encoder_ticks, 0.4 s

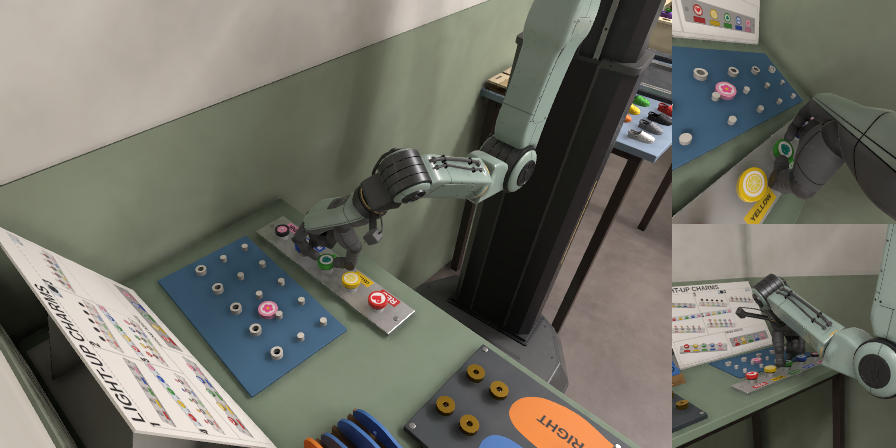R joints 8 4 112 -34 -97 56, 518 -171 848, 1 -1 -100, 28 -96 2, 15, tips 22 32 129, 23 80 130, 8 53 78, -13 50 69. Torso joints 649. Camera 1038 282 1535, -58 -48 -65, -65 76 1
2140,2092,3325,1657,945,2683,15,22,32,129,23,80,130,8,53,78,-13,50,69,649

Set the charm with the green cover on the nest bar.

2140,2095,3334,1658,935,2674,17,22,31,129,23,81,130,8,53,78,-13,50,69,649
